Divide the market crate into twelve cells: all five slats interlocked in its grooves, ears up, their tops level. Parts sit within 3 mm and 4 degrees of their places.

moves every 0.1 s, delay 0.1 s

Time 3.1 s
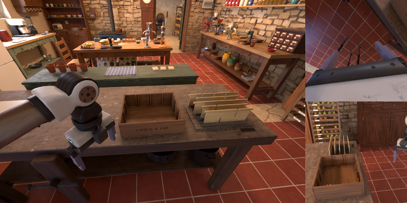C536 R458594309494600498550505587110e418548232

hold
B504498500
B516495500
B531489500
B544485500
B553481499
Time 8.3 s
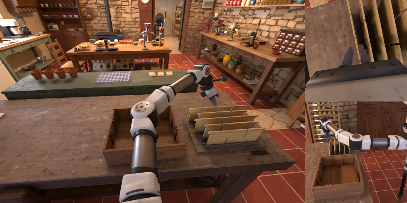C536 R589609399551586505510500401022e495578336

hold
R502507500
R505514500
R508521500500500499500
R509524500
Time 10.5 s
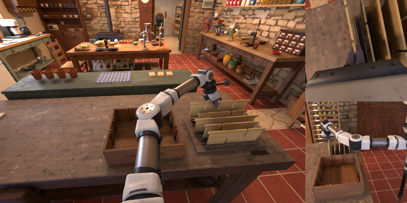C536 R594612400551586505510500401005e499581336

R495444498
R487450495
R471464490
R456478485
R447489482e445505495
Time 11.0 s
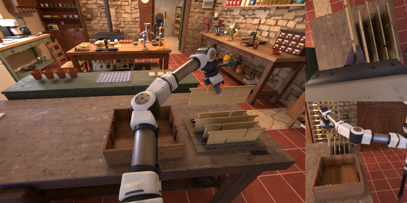C536 R584588396551586506510501401005e490567335

R445495480499500501500
R445499480
R445499480
R445500480
R445501480
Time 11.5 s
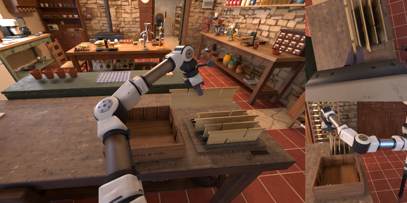C536 R558586386550586506511501401005e468570330

R446501480
R446500480
R445501480
R445501481499500501500
R445501481
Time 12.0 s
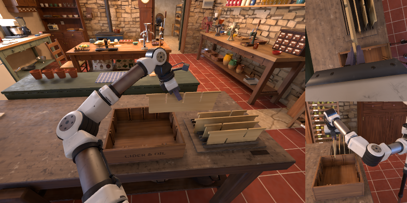C536 R531587375550587506511500401005e445574317

R446502480
R445504480
R445505481
R448507481500500501500
R451510482e478517468
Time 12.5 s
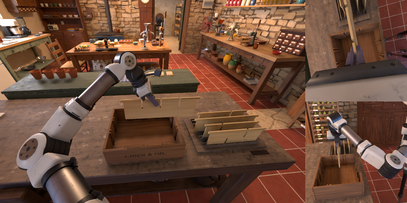C536 R503588365549587505511500401005e428580300

R459513485
R469514489
R481512493
R489510497
R496506499
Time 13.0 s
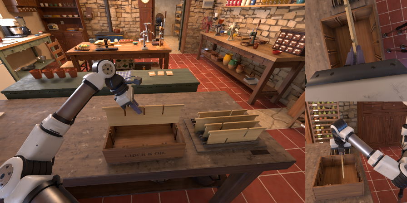C536 R487594359548588505511500401005e420586287

hold
hold
R500500500
hold
R500503499
R500506498
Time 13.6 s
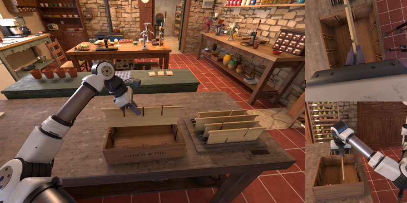C536 R486595359548588505511500401005e420587286

R500508498
R500508499
R500507500
R501506500
R501506500
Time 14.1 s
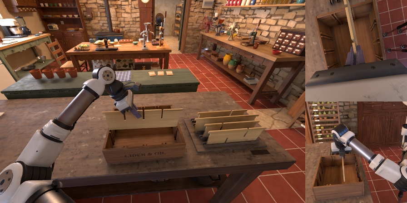C536 R486599358548588505511500401005e419590285

R502506500
R501508500500500499500
R499510500500500498500
R498514500
R498517500500500498500
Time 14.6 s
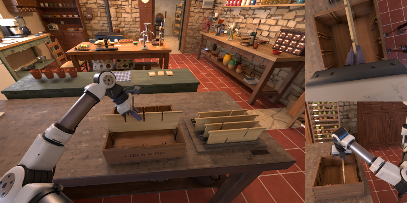C536 R486603358549587505510500401005e419593284

R499518500
R499518500
R499518500
R499519500500500499500
R500521500
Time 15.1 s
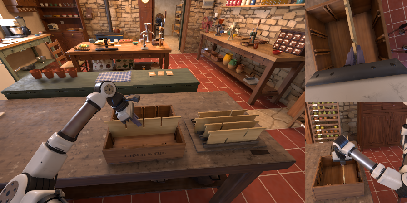C536 R486613358551586505510500401005e419599282

R500522500
R500521499
R500518499
R500513500
R500508500
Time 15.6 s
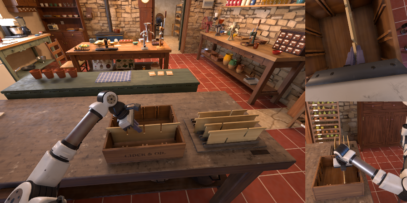C536 R486623358551586505510500401005e420606279

R500504500
hold
hold
R500500500500500500500
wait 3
R500500500500500500517
hold
hold
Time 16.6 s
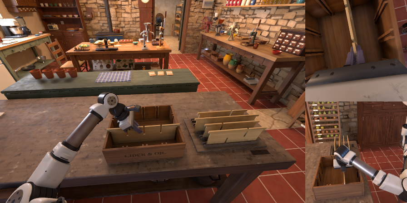C536 R486625358551586505511500401005e420607279

hold
hold
hold
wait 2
R500495500
R500489500
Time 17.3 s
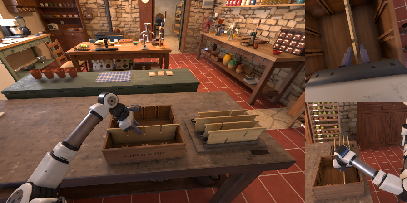C536 R486625358551586505511500401022e420607279

R500477500
R502466500
R511460500
R524461501
R538471502
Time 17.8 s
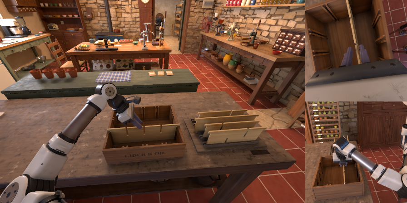C536 R487612358551586505511500401022e419599282

R548482503
R554491503500501501500
R555495503
R555498503
R555499503500499500500
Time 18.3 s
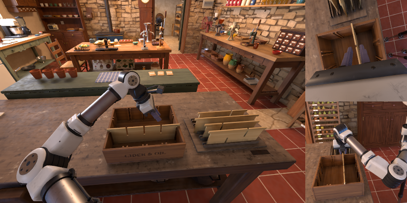C536 R511602360550587505510500400022e426590297

R555500503
R555500503500500500500
R555500503
R555500503500500501500
R554500503
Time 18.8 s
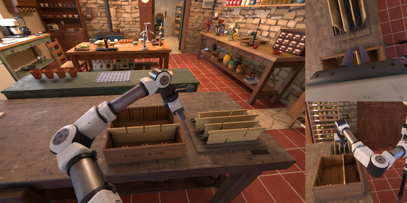C536 R540602362549587505510500401022e440584313

R554500503
R555502502e540495524
R555503503501500500500e544495523
R555504503
R553505503
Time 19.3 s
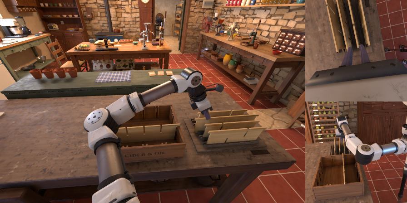C536 R568603364548588505510500401022e461579327

R551508503500500500500
R547510503500500501500
R539513502
R529514502
R517513501
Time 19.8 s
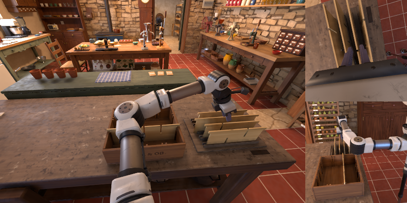C536 R593607365547588505510500400022e483577335

R509510501
hold
R501502500
hold
hold
R502506501
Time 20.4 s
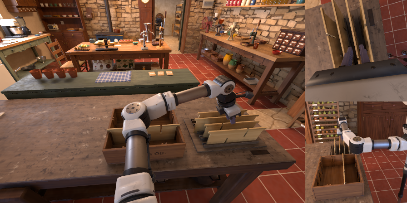C536 R598612366547588505510500401022e487579335

R504512502
R507518502
R509520502
R509521501
R508519500
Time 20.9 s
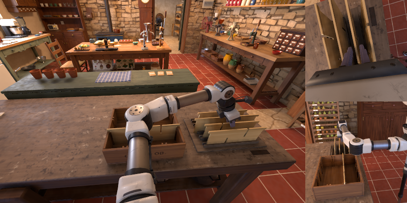C536 R602619367547588505510500401022e489582336

R505514500
R503509501501499500478
R502504501
R501502500500500500500
hold
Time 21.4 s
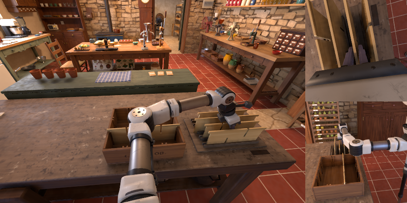C536 R604625367547588506511501401008e491585336

hold
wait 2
R500494500
R500486500
R500472500
R500461500
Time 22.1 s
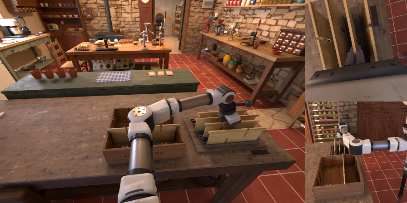C536 R604622367547588505511501401005e491584336

R501450500
R500445499
R495445500500503500500
R488450500500506500500e501480498
R476465501500512500500e490492498
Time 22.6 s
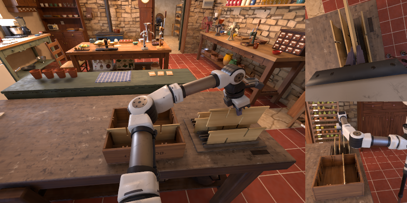C536 R603598367547588505509501400005e493571335

R466480501500517500500e481500498
R461491501500519500500e477505498
R460495500500519501500e479507498
R460497500500520501500
R460498501500520501500
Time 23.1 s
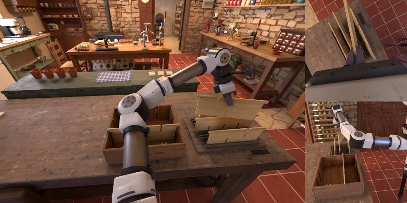C536 R587586366546588492481501402005e485570334

R459500501500520501500
R459500501500520501500
R460501501500520501500
R460501501500520501500e484498495
R459501501500520501500e483489494
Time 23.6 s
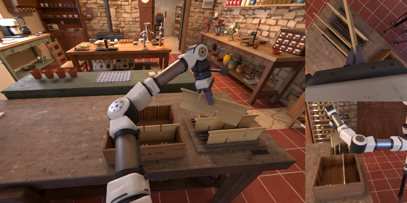C536 R566586367539589477447501415005e476573333

R458500501500520501500e482480492
R459500501500519501500e481479490
R459500502500519500500e483478490
R459501502500520500500e486477490
R458502502500520501500e487479489
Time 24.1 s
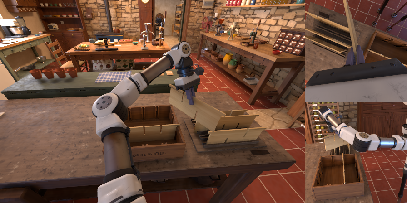C536 R544587367528589465421500438005e467565328

R458503502501520501500e488480489
R459504502501520500500e489480489
R460506503500519500500e491483490
R462507503500518501500e491492492
R467509502501515501500e491496494
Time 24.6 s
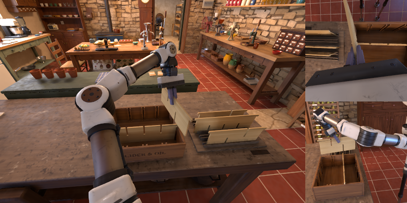C536 R521589368513589457404500473005e460554322

R474510502501512500500e492495494
R483510501500509500500e496495496
R489509500500506501500e498499499
R495505500
hold
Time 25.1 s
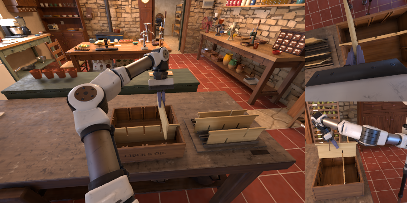C536 R511593368505590456401500489005e458553320

hold
hold
R500505500
R500510499
R500512499
R501511500
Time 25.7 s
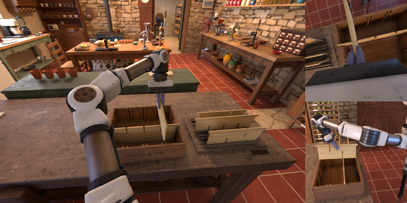C536 R511596368504590456401499490005e457554320

R501509500501500500500
R500507499
R499505498
R500506498
R500508499499500500500e500501500
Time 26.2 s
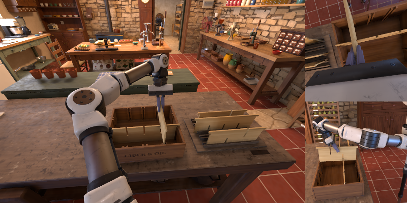C536 R511600368504590457401500490005e456556320

R500510501498500500500e503500502
R500513503497500500500e505498502
R500516503497500500500e505502503
R500517502e502506503
R500518501499500500500e499509502
